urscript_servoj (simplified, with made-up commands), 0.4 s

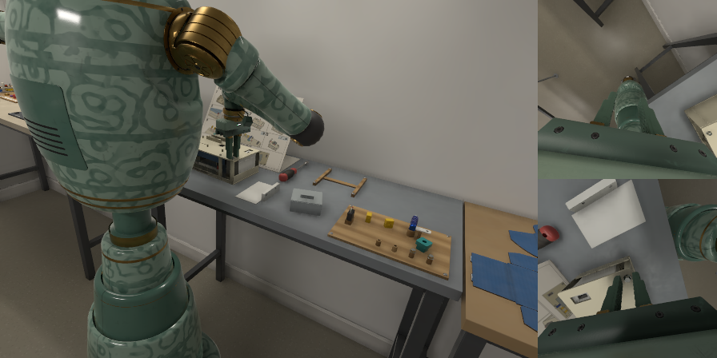R joints 52 29 -72 120 103 -129 -131, 332 -93 966, 0 0 -100, -98 20 0, 19. L joints 99 98 -113 138 104 -94 108, 254 387 1023, 0 0 -100, 61 -79 0, 38. Torso joints 428. Base. Camera -461 -666 1332, 80 43 -42, 50 -86 7
right: servoj([0.9063, 0.5123, -1.2536, 2.0907, 1.7947, -2.2497, -2.2935])
right: rq_move(211)
left: servoj([1.7217, 1.7093, -1.9796, 2.4141, 1.8131, -1.6368, 1.8762])
left: rq_move(167)
set_torso([0.428])
set_base([0.000, 0.000, 0.0000])

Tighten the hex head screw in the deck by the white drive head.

right: servoj([0.8947, 0.5070, -1.2388, 2.0905, 1.8030, -2.2727, -2.6073])
right: rq_move(255)
set_base([0.000, 0.000, 0.0002])
